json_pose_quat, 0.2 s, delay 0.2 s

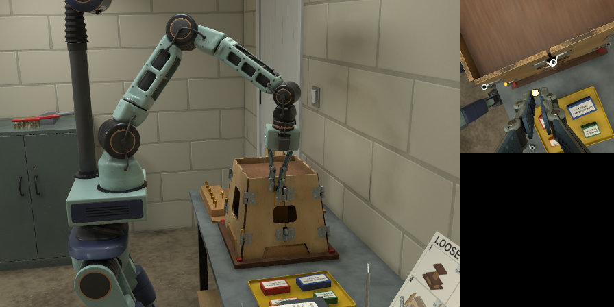R 487 -71 268, -8 13 -99, 99 -12 -9, 11. Base. Camera 115 -1492 742, 16 96 -25, 99 -17 -2
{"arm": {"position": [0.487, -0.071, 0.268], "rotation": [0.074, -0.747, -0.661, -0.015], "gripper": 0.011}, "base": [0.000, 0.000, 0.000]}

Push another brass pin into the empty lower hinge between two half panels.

{"arm": {"position": [0.512, -0.063, 0.189], "rotation": [0.078, -0.704, -0.702, -0.073], "gripper": 0.000}}
